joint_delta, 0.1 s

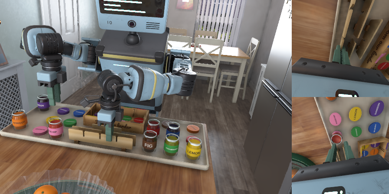R joints 141 31 -98 81 -73 97 -41, 569 -182 1050, 0 -1 -100, -100 -1 0, 24. L joints 122 8 -84 63 89 -97 -36, 604 40 954, 0 0 -100, -100 0 0, 3. Torso joints 377. Base. Camera 1264 258 1409, -91 -14 -39, -18 98 7

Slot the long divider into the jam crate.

R500500500500500500501500 L528516524544518462531498 B500500500
